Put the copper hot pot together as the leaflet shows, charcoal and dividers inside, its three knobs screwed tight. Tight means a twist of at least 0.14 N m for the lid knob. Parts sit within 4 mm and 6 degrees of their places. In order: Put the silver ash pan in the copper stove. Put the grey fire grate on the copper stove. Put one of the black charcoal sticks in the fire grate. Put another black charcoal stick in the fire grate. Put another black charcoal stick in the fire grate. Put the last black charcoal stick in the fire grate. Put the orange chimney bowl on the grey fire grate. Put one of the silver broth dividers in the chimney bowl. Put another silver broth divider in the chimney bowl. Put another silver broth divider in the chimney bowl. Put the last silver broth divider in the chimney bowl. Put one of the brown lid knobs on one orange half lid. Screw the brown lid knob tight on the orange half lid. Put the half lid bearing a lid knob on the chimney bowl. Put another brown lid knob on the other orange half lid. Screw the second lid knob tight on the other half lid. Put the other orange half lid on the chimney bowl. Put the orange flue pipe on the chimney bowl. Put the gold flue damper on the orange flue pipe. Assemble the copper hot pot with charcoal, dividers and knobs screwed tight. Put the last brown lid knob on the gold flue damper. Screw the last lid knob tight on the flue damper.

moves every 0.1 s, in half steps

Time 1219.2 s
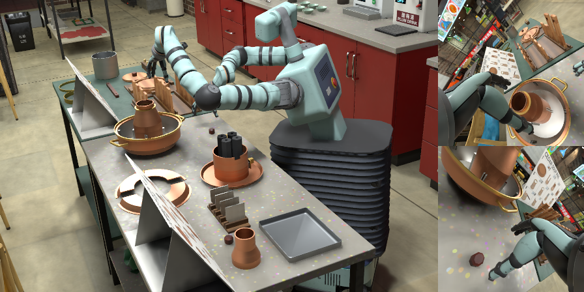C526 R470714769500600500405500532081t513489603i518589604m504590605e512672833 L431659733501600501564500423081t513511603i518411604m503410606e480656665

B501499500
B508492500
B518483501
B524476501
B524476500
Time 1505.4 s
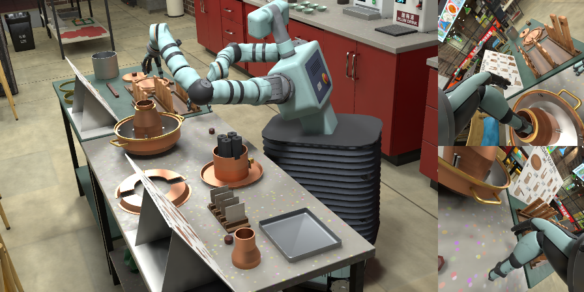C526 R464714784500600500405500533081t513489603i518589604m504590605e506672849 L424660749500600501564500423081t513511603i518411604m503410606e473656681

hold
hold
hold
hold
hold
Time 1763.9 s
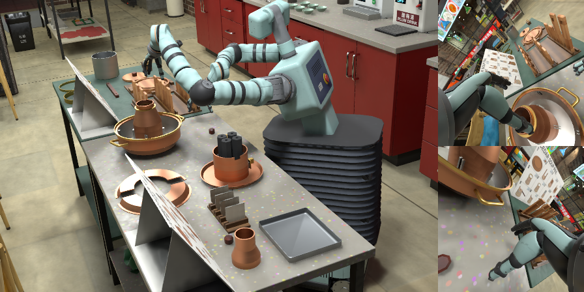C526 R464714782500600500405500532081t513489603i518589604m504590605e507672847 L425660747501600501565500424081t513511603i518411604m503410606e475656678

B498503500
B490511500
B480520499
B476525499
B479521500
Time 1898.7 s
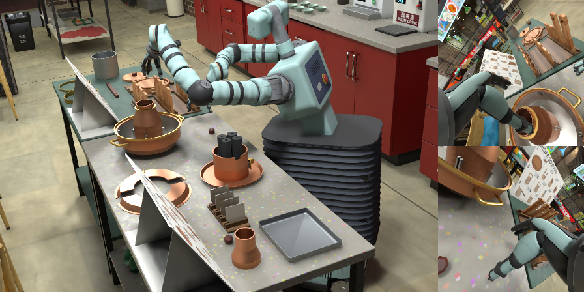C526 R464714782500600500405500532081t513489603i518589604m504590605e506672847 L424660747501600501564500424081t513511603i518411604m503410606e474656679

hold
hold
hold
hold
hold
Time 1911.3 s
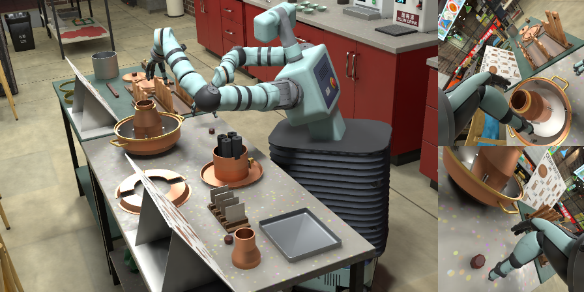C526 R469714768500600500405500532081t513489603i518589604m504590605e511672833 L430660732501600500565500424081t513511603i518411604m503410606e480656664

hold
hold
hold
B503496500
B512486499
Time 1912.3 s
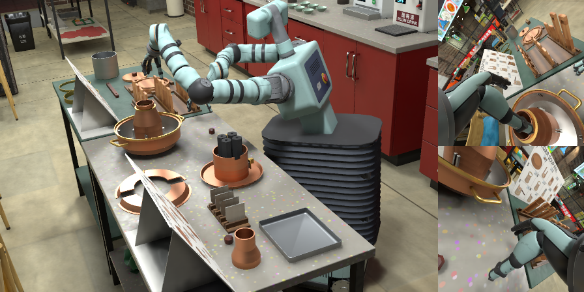C526 R464715784500600499405501532081t513489603i518589604m504590605e506672847 L424661750501600499564499424081t513511603i518411604m503410606e475656679

hold
hold
hold
hold
hold
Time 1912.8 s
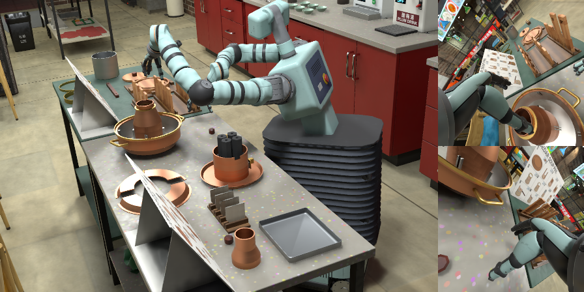C526 R464714783500600500405500532081t513489603i518589604m504590605e507672847 L425661748501600500564500424081t513511603i518411604m503410606e474656679

hold
hold
hold
hold
hold
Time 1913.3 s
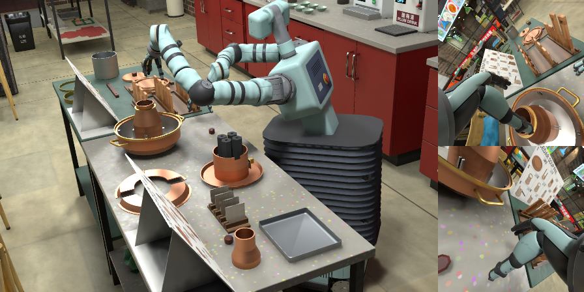C526 R464714782500600500405500532081t513489603i518589604m504590605e507672847 L425660747501600500565500424081t513511603i518411604m503410606e474656678

hold
hold
hold
hold
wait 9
B496504500
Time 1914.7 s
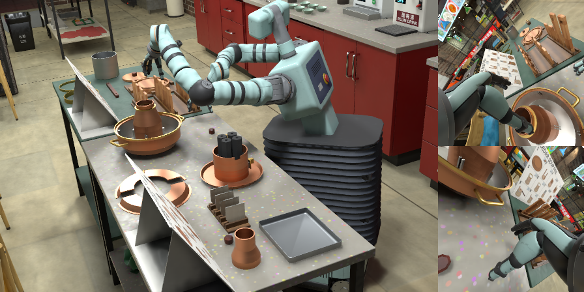C526 R464714782500600500405500532081t513489603i518589604m504590605e507672847 L425660747501600501565500424081t513511603i518411604m503410606e475656678

B488513500
B479522499
B477525499
B482519499
B491509500
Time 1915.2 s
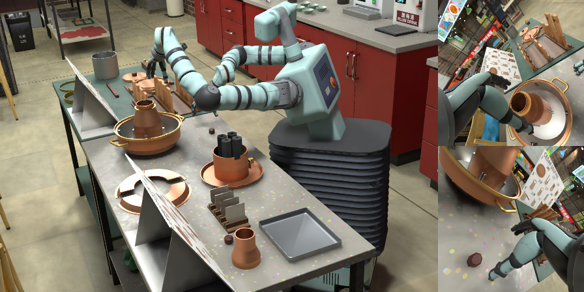C526 R470713768500600501405499532081t513489603i518589604m504590605e512672834 L431660732500600501564501423081t513511603i518411604m503410606e479656666

hold
hold
hold
hold
hold
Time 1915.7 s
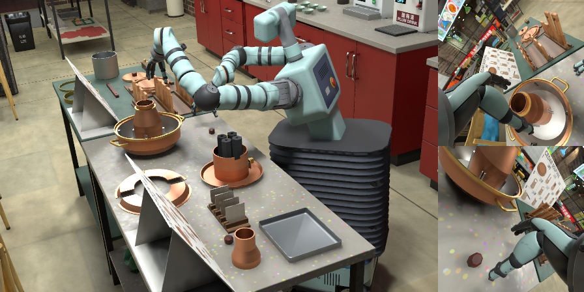C526 R469714769500600500405500532081t513489603i518589604m504590605e512672834 L430660734501600501564500423081t513511603i518411604m503410606e479656665

hold
hold
hold
hold
hold
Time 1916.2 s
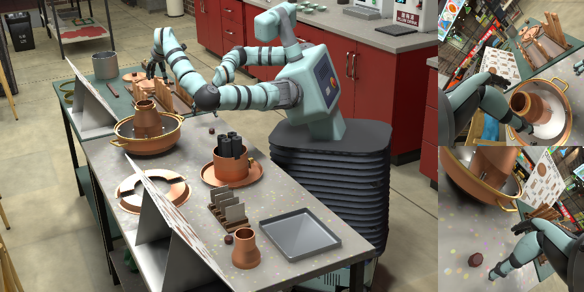C526 R469714769500600500405500532081t513489603i518589604m504590605e512672834 L430660734501600500564500423081t513511603i518411604m503410606e479656665

hold
hold
B503496500
B512487501
B521478502
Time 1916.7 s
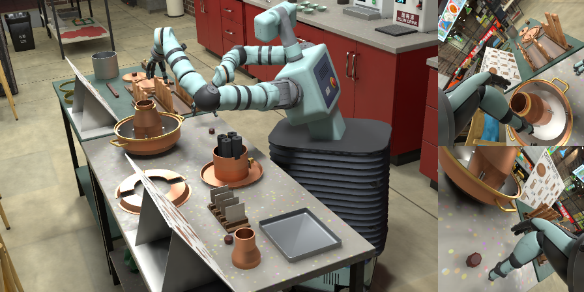C526 R469714770500600500405500532081t513489603i518589604m504590605e511672837 L430660735500600501564501423081t513511603i518411604m503410606e478656669

B523475502
B518480501
B509490500
hold
hold
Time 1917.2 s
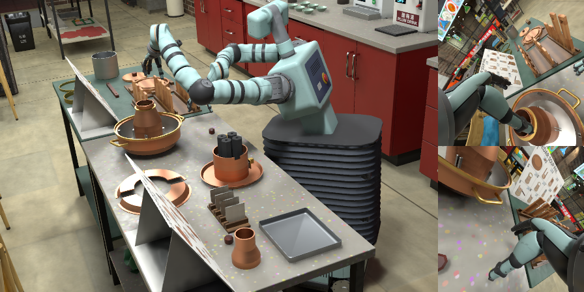C526 R465714783500600500405500532081t513489603i518589604m504590605e506672847 L425660748500600500565500424081t513511603i518411604m503410606e475656678

hold
hold
hold
hold
hold
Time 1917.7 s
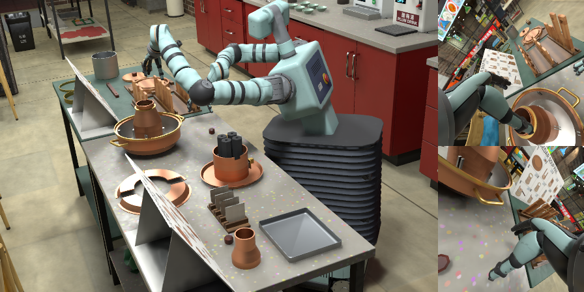C526 R464714782500600500405500532081t513489603i518589604m504590605e507672847 L425660747501600500565500424081t513511603i518411604m503410606e475656678

hold
hold
hold
hold
hold
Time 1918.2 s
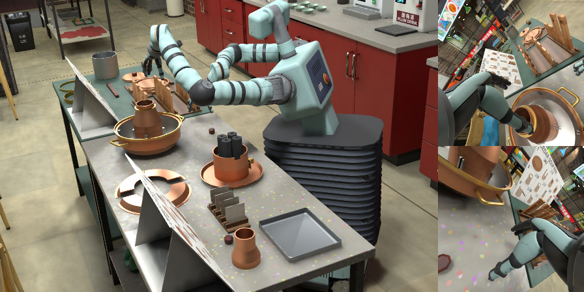C526 R464714782500600500405500532081t513489603i518589604m504590605e507672847 L425660747501600501565500424081t513511603i518411604m503410606e475656678

hold
hold
hold
hold
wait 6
B499501500
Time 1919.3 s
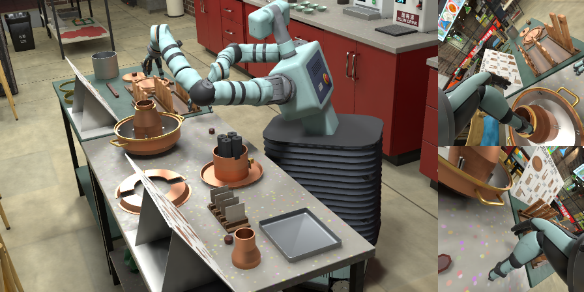C526 R464714782500600500405500532081t513489603i518589604m504590605e507672847 L425660747501600501565500424081t513511603i518411604m503410606e475656678

B491508500
B481518499
B476524499
B478522500
B487513500
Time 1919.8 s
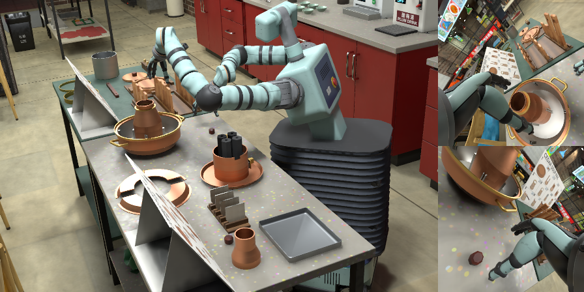C526 R471713767500600501405499532081t513489603i518589604m504590605e512672835 L432660732500600501565501424081t513511603i518411604m503410606e480656666

hold
hold
hold
hold
hold
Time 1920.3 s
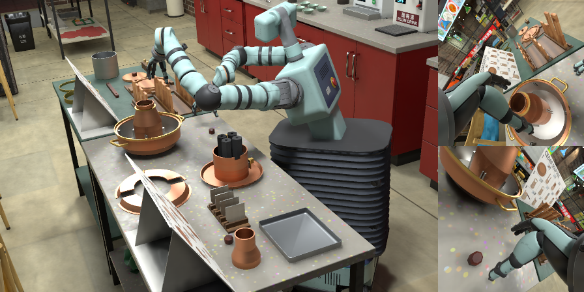C526 R470714769500600500405500532081t513489603i518589604m504590605e512672834 L431660734500600501565500424081t513511603i518411604m503410606e480656666

hold
hold
hold
hold
hold
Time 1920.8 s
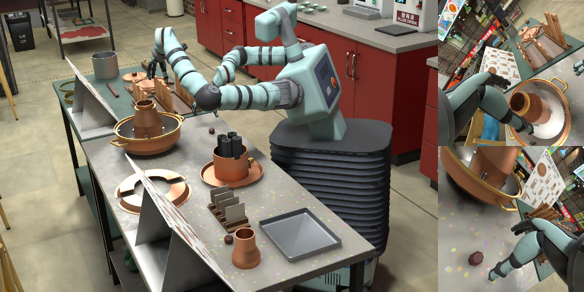C526 R470714769500600500405500532081t513489603i518589604m504590605e512672834 L431660734501600500565500424081t513511603i518411604m503410606e480656666

hold
hold
hold
B506494500
B517485500
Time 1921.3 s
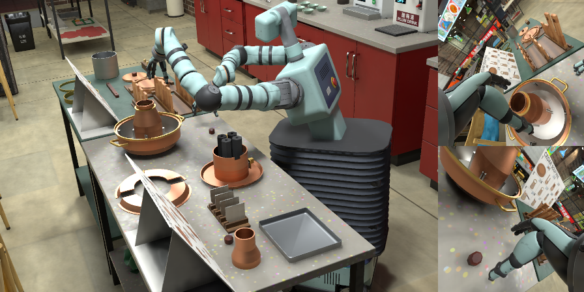C526 R469714770500600501405500532081t513489603i518589604m504590605e512672835 L430660735500600501565501424081t513511603i518411604m503410606e480656667

B524479500
B524479500
B517485500
hold
hold
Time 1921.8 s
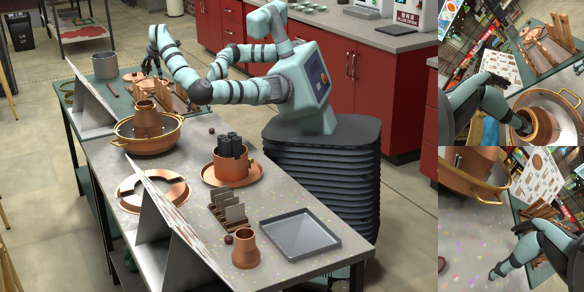C526 R464714783500600499405500532081t513489603i518589604m504590605e506672847 L424660748501600500565500424081t513511603i518411604m503410606e474656678

hold
hold
hold
hold
hold
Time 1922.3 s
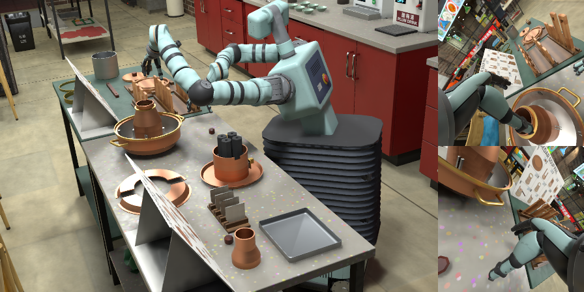C526 R464714782500600500405500532081t513489603i518589604m504590605e506672847 L424661747501600500565500424081t513511603i518411604m503410606e474656678

hold
hold
hold
hold
hold
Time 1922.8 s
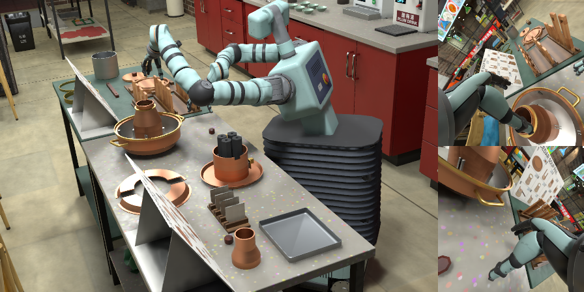C526 R464714782500600500405500532081t513489603i518589604m504590605e506672847 L424660747501600500565500424081t513511603i518411604m503410606e474656678

hold
hold
hold
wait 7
B499501500
B493507500
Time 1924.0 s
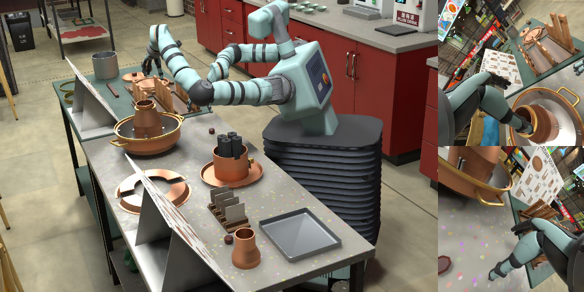C526 R464714782500600500405500532081t513489603i518589604m504590605e506672846 L425660747501600500565500424081t513511603i518411604m503410606e474656678

B484516499
B477522499
B477522500
B484516500
hold
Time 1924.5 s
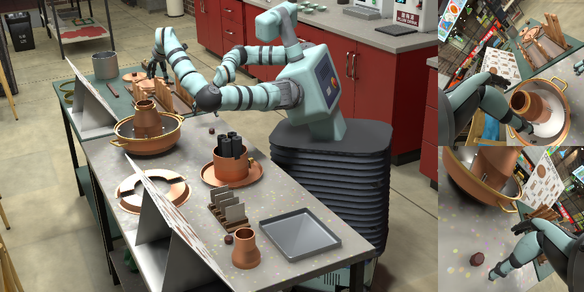C526 R470713767500600501405499532081t513489603i518589604m504590605e512672833 L431660732500600501565501424081t513511603i518411604m503410606e480656665

hold
hold
hold
hold
hold
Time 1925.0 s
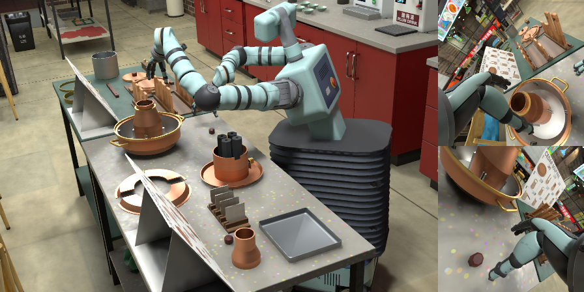C526 R470714769500600500405500532081t513489603i518589604m504590605e512672833 L430660734500600501564500424081t513511603i518411604m503410606e480656665

hold
hold
hold
hold
hold
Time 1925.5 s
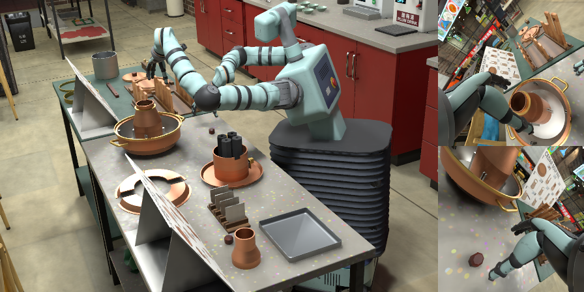C526 R470714769500600500405500532081t513489603i518589604m504590605e512672833 L430660734501600500564500424081t513511603i518411604m503410606e480656665

hold
hold
B506494500
B516484500
B523476501
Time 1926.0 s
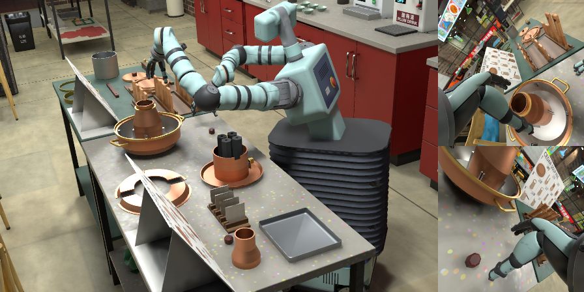C526 R468714772500600501405500532081t513489603i518589604m504590605e510672838 L429660736500600501565501424081t513511603i518411604m503410606e478656670

B524476500
B517483500
hold
hold
hold
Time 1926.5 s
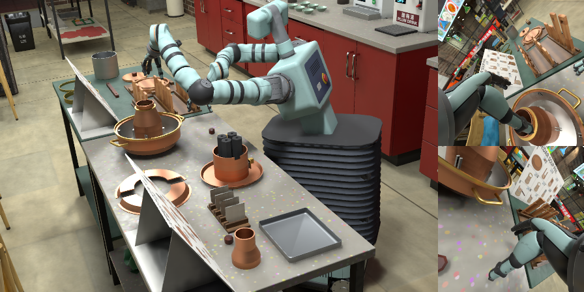C526 R464714783500600499405500532081t513489603i518589604m504590605e506672847 L424660748501600500565500424081t513511603i518411604m503410606e475656678

hold
hold
hold
hold
hold
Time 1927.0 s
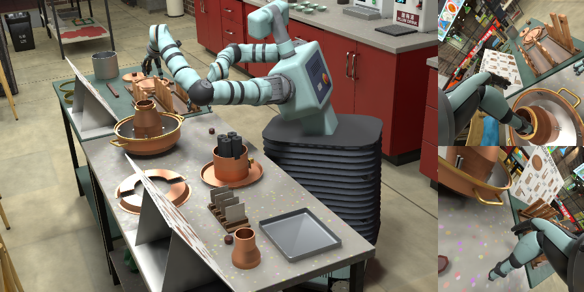C526 R464714782500600500405500532081t513489603i518589604m504590605e506672847 L424660747501600500565500424081t513511603i518411604m503410606e474656679

hold
hold
hold
hold
hold
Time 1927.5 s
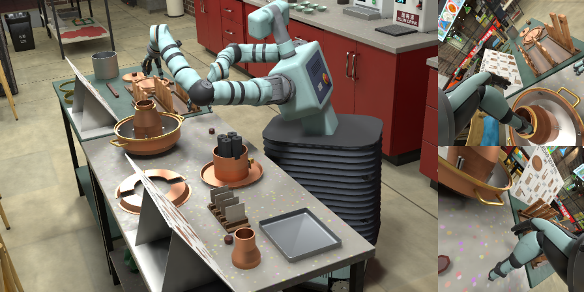C526 R464714782500600500405500532081t513489603i518589604m504590605e506672847 L425660747501600500565500424081t513511603i518411604m503410606e474656679

hold
hold
hold
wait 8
B496504500
B487512500
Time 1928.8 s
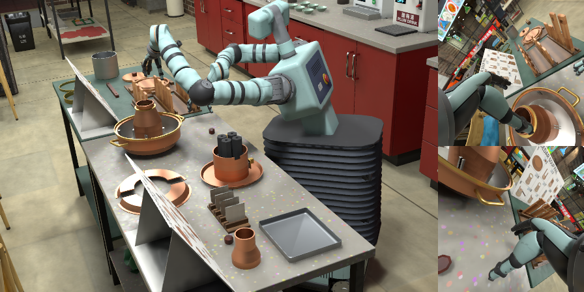C526 R465715781500600499405501532081t513489603i518589604m504590605e507672846 L425661746501600500565500424081t513511603i518411604m503410606e475656678

B478520500
B475524500
B479520500
B489510501
hold
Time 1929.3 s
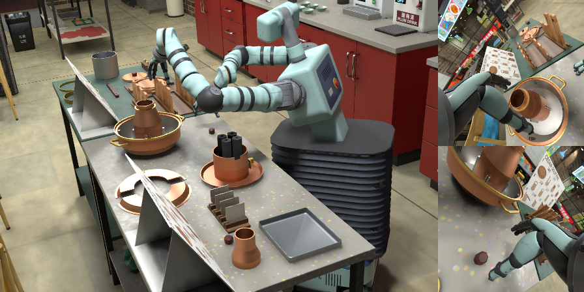C526 R471714767500600501405500532081t513489603i518589604m504590605e513672833 L432660731500600501565501424081t513511603i518411604m503410606e480656665

hold
hold
hold
hold
hold
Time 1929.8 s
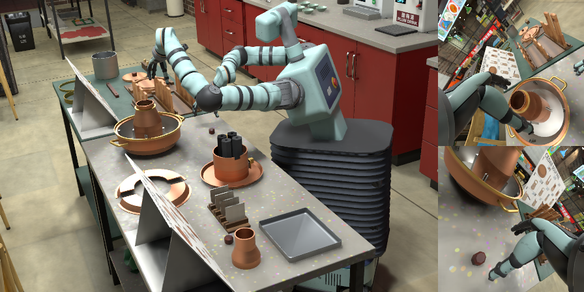C526 R471714768500600500405500532081t513489603i518589604m504590605e512672833 L431660732500600501565500424081t513511603i518411604m503410606e481656664

hold
hold
hold
hold
hold
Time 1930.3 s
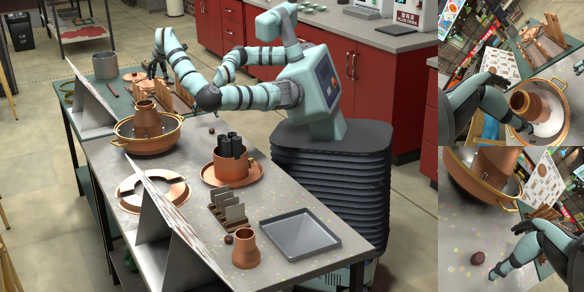C526 R470714768500600500405500532081t513489603i518589604m504590605e512672833 L431660733501600501565500424081t513511603i518411604m503410606e481656665

hold
hold
B505494500
B515483500
B522474500
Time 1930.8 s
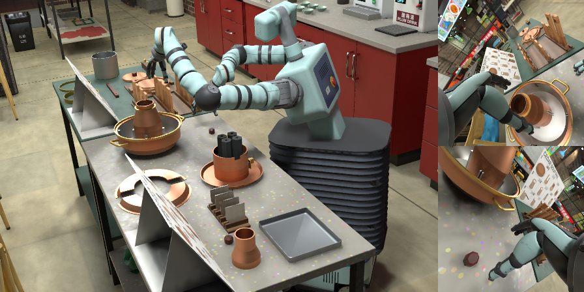C526 R469714773500600501405500532081t513489603i518589604m504590605e511672838 L429660738500600501565501424081t513511603i518411604m503410606e479656669

B523473499
B518479499
B509490500
hold
hold
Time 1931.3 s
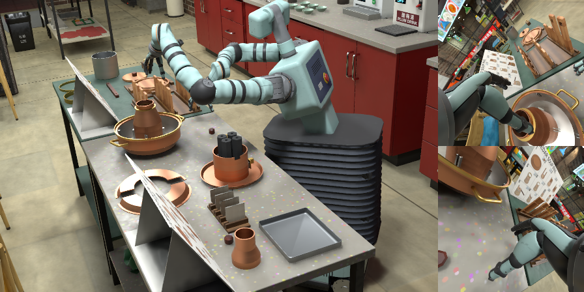C526 R466714783500600500405500532081t513489603i518589604m504590605e507672848 L426660748500600501565500424081t513511603i518411604m503410606e476656680

hold
hold
hold
hold
hold
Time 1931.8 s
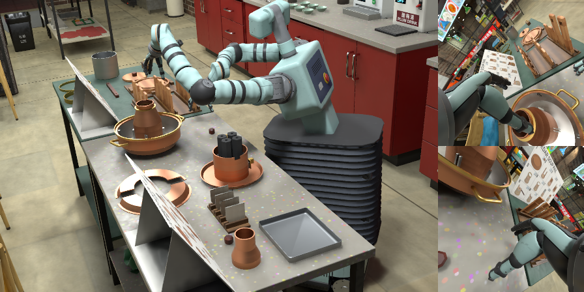C526 R465714784500600500405500532081t513489603i518589604m504590605e507672849 L426660749501600500565500424081t513511603i518411604m503410606e475656680

hold
hold
hold
hold
hold
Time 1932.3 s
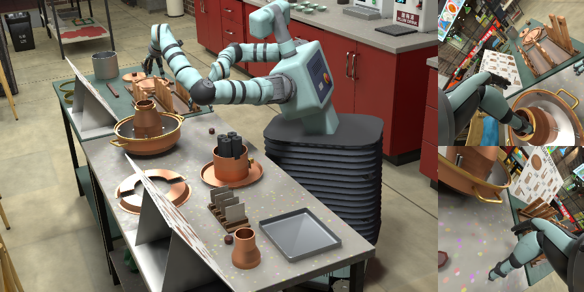C526 R465714784500600500405500532081t513489603i518589604m504590605e507672848 L426660749501600501565500424081t513511603i518411604m503410606e475656680

hold
hold
hold
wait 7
B497503500
B490513499
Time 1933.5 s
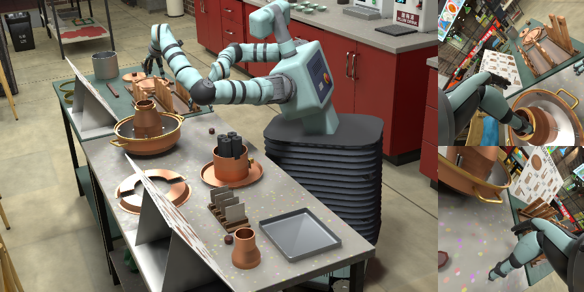C526 R465714783500600500405500532081t513489603i518589604m504590605e508672848 L426660748501600500565500424081t513511603i518411604m503410606e476656679

B481524498
B476529498
B479526499
B487516499
hold
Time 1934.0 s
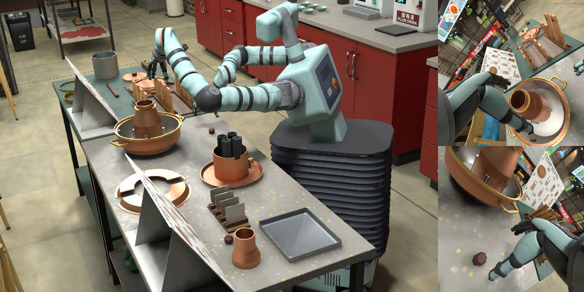C526 R471713767500600501405499533081t513489603i518589604m504590605e513672833 L431660731500600502564501423081t513511603i518411604m503410606e480656665

hold
hold
hold
hold
hold
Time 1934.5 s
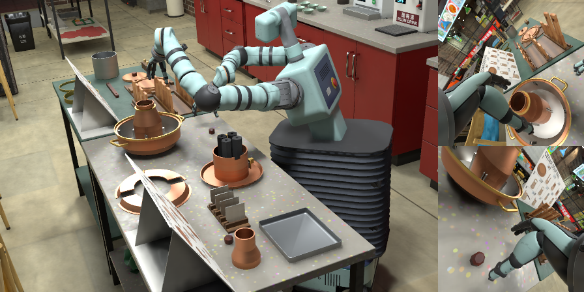C526 R470714768500600500405500533081t513489603i518589604m504590605e513672833 L431660733500600501564500423081t513511603i518411604m503410606e480656664

hold
hold
hold
hold
hold
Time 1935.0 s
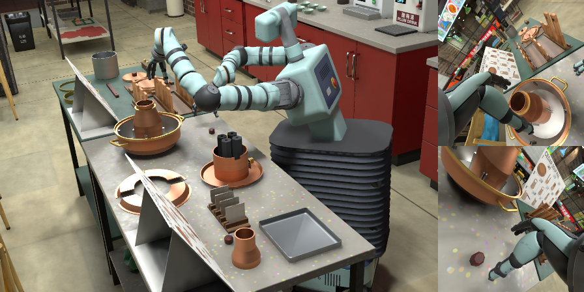C526 R470714768500600500406500533081t513489603i518589604m504590605e513672833 L430660734501600501564500423081t513511603i518411604m503410606e480656665

hold
hold
B504496500
B513486500
B522477500
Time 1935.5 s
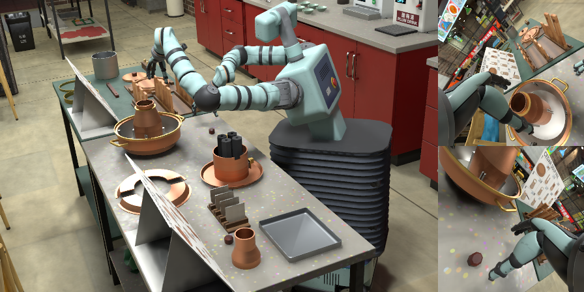C526 R469714771500600501405500533081t513489603i518589604m504590605e511672837 L430660735500600501564501423081t513511603i518411604m503410606e478656668

B525474500
B521478499
B511488499
hold
hold
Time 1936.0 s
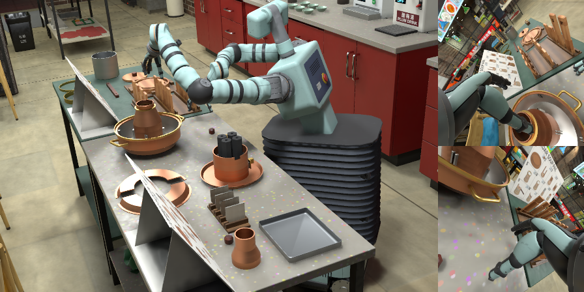C526 R464714784500600499406500533081t513489603i518589604m504590605e507672848 L425660750500600500564500423081t513511603i518411604m503410606e474656680

hold
hold
hold
hold
hold
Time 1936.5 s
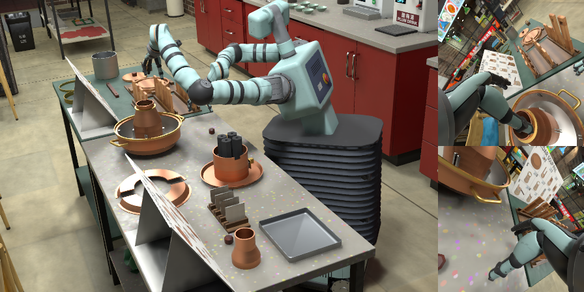C526 R464714784500600500406500533081t513489603i518589604m504590605e507672848 L425660749501600500564500423081t513511603i518411604m503410606e474656680

hold
hold
hold
hold
hold
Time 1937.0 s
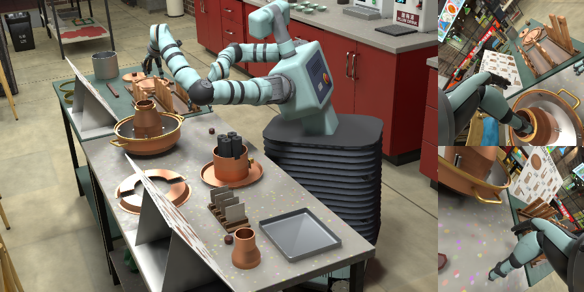C526 R465714784500600500406500533081t513489603i518589604m504590605e507672848 L425660749501600501564500423081t513511603i518411604m503410606e474656680

hold
hold
hold
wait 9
B498502500
B490511502
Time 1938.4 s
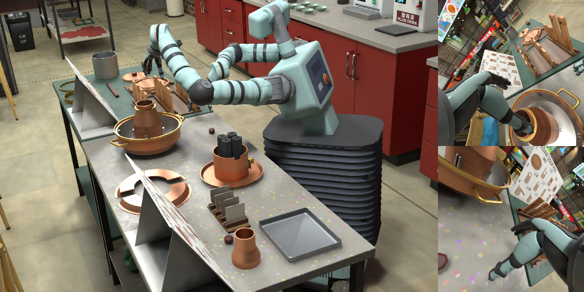C526 R465714783500600499406500533081t513489603i518589604m504590605e507672848 L425660748501600500564500423081t513511603i518411604m503410606e474656679

B480521503
B475525503
B477522503
B486513502
hold
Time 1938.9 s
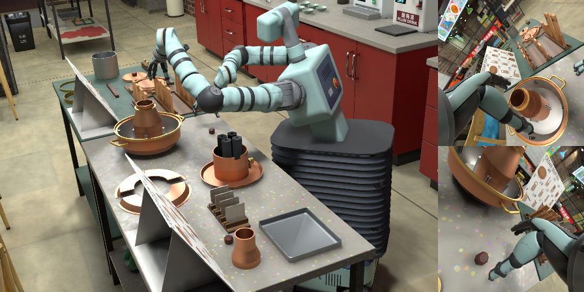C526 R471713766500600501405499532081t513489603i518589604m504590605e512672833 L432660730500600501565501424081t513511603i518411604m503410606e481656664

hold
hold
hold
hold
hold
